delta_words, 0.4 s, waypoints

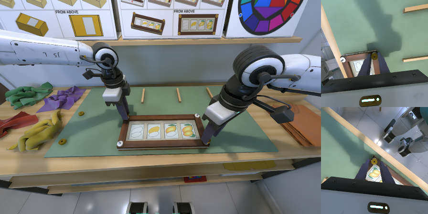R 179 351 196, 0 100 0, -85 0 -52, 40. L -160 376 320, 0 100 0, -2 0 100, 25. Base. Head 0 46. Camera 444, 0 72 70, 100 0 0

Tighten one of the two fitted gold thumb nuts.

R down 8 away 1 ccw 4 L down 1 tipaway 0 close 7 B500500500
